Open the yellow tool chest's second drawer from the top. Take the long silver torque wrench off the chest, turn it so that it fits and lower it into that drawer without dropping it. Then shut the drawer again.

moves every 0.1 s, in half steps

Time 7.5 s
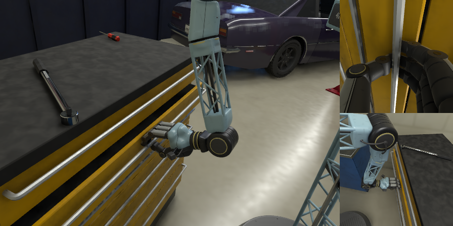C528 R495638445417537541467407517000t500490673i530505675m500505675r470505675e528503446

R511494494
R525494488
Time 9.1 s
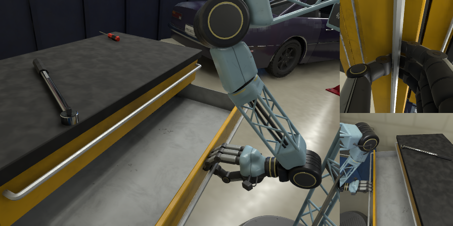C528 R550638418417537541467407517000t500491673i530503674m500503674r470504674e534525409

R536496483e512502444
R521496489e507498465
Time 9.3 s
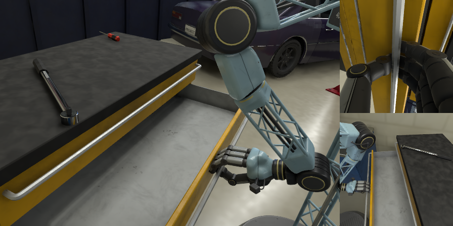C528 R554638416417537541467407516000t500491673i530502674m500503674r470503674e536526403

hold
hold
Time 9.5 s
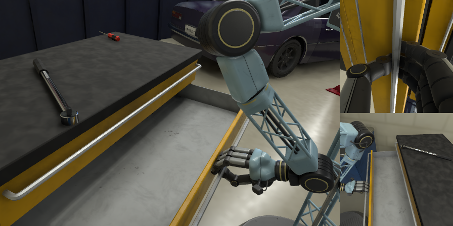C528 R555638416417537541467407516000t500491673i530502674m500503674r470503674e537526401

hold
Rt500512494i500498499m500497499r500497499
Rt500501500i500499500m500499500r500499500
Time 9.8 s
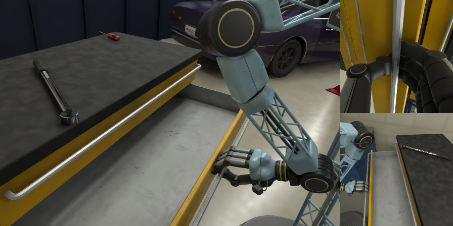C528 R555638416417537541467407516000t500491674i530502674m500503674r470503674e537526401

Rt500499500i500501500m500501500r500501500
hold
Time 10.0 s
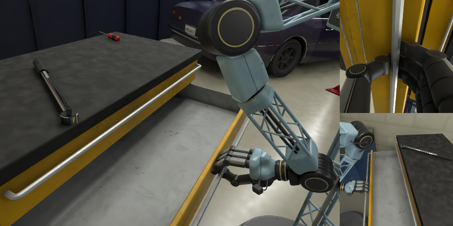C528 R555638416417537541467407517000t500487675i530502674m500503674r470503674e537526401

Rt500500499i500502500m500502500r500502500
Ri500502500m500502500r500503500
Rt500498498i500506500m500506500r500506500
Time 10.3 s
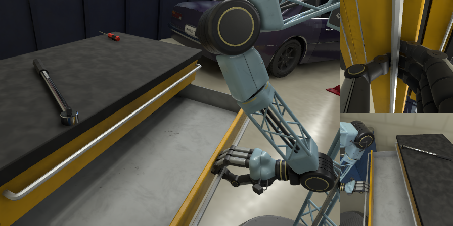C528 R555638415417538541466407517000t500486675i530503674m500504674r470504674e536525401

Rt500493500i500516503m500516503r500515503
Rt500488501i500520503m500522504r500521504
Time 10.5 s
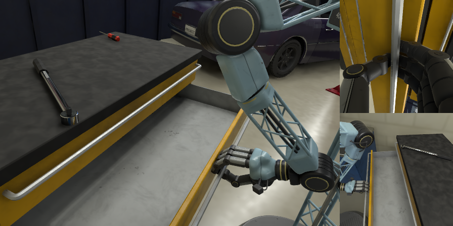C528 R555638415417538541466407517000t500484674i530507674m500508674r470508674e536525401

Rt500485501i500525503m500526504r500526504
Rt500488501i500523502m500526503r500525503
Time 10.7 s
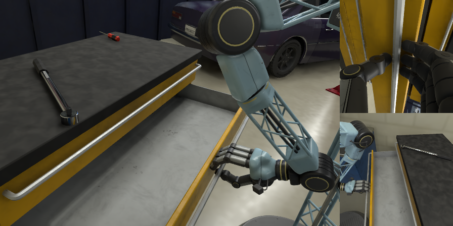C528 R555638415417537541467407517023t500476675i530521677m500522677r470522677e536525401

Ri500509502m500520502r500520502
Ri500500501r500514501
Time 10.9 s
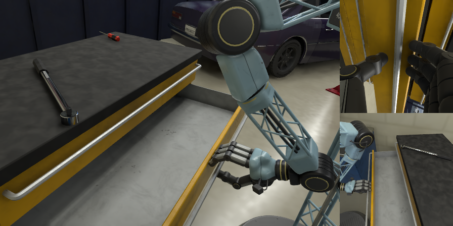C528 R555638415417537541467407517042t500470676i530533678m500536678r470535678e536525401

Rt500499500r500507500
Rm500501501r500502500
